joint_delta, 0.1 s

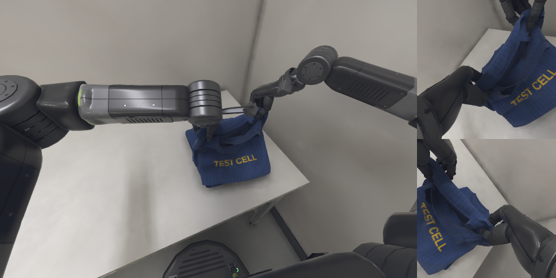R joints 109 69 -97 108 93 -61 8, 480 -285 1020, -3 -2 -100, 85 53 -4, 0, tips 21 42 123, 20 59 127, 5 56 124, -12 47 119, -28 53 109. L joints 102 7 -92 103 64 -85 88, 431 -95 994, -4 1 -100, -98 18 4, 3, tips 14 -44 124, 22 -61 125, 4 -62 125, -12 -54 120, -27 -58 109. Torso joints 277. Base. Head -12 45. Camera 98 -19 1365, 65 -14 -74, -21 -98 1

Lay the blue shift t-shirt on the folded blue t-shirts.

R481476495471495513493499t499531483i499476489m500493496r500500500l500500500 L485505493481491519483498t505468481i498519492m501510496r501501500l500500500 B500500500
